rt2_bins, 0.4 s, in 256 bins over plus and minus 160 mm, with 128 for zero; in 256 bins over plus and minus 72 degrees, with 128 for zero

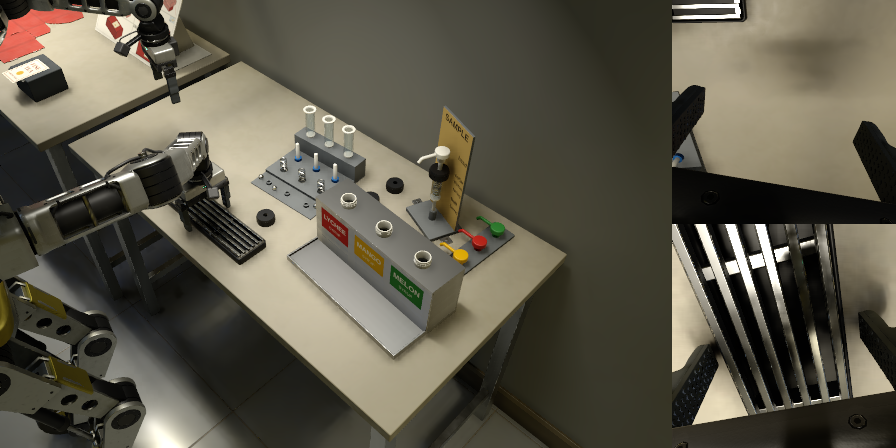R 481 43 21, 1 0 -100, -97 -24 -1, 104. L 510 280 240, 0 0 -100, 0 100 0, 110. Base. Camera 209 -1016 1062, 36 60 -72, 86 -52 0

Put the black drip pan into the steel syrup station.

0 128 128 127 128 129 128 73 128 128 128 128 128 128 0 128 128 128
